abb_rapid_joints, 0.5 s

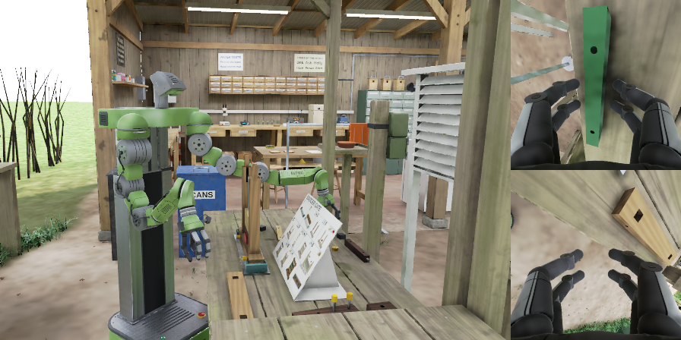R joints 5 -19 53 95 127 133 133, 509 -253 788, 39 -11 -91, 90 -15 41, 36, tips 19 -26 146, 18 27 147, -18 27 147, -18 -27 147. L joints 39 51 14 29 151 94 155, 602 619 726, 19 17 -97, -72 -64 -25, 48, tips 19 32 146, 18 -32 146, -18 -32 146, -18 31 146. Torso joints 546. Base. Camera 1521 -1257 1364, -59 79 -18, 80 60 1
T_ROB_R: MoveAbsJ [5.3,-18.7,52.9,95.0,126.8,133.2,133.4], vmax, fine, tool0;
T_ROB_R: g_MoveTo 36.4;
T_ROB_R: Set_thumb [18.9,-25.7,146.2];
T_ROB_R: Set_index [18.4,26.7,146.8];
T_ROB_R: Set_middle [-18.4,27.0,147.0];
T_ROB_R: Set_ring [-18.4,-26.5,146.6];
T_ROB_L: MoveAbsJ [38.7,51.1,13.6,29.1,150.9,94.4,154.7], vmax, fine, tool0;
T_ROB_L: g_MoveTo 47.8;
T_ROB_L: Set_thumb [18.8,31.8,146.1];
T_ROB_L: Set_index [18.4,-32.0,146.4];
T_ROB_L: Set_middle [-18.4,-32.1,146.5];
T_ROB_L: Set_ring [-18.4,31.4,146.0];
Set_torso [545.9];
Set_base [0.0,0.0,0.0];

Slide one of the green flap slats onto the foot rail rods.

T_ROB_R: g_MoveTo 35.9;
T_ROB_R: Set_thumb [19.0,-25.2,146.2];
T_ROB_R: Set_index [18.4,26.3,146.8];
T_ROB_R: Set_middle [-18.4,26.3,147.0];
T_ROB_R: Set_ring [-18.4,-26.6,146.6];
T_ROB_L: MoveAbsJ [38.6,51.2,13.5,29.1,151.0,94.2,154.8], vmax, fine, tool0;
T_ROB_L: g_MoveTo 38.9;
T_ROB_L: Set_thumb [18.8,27.8,146.1];
T_ROB_L: Set_index [18.4,-27.0,146.4];
T_ROB_L: Set_middle [-18.4,-27.1,146.5];
T_ROB_L: Set_ring [-18.4,27.4,146.0];
Set_base [-0.1,0.0,0.0];
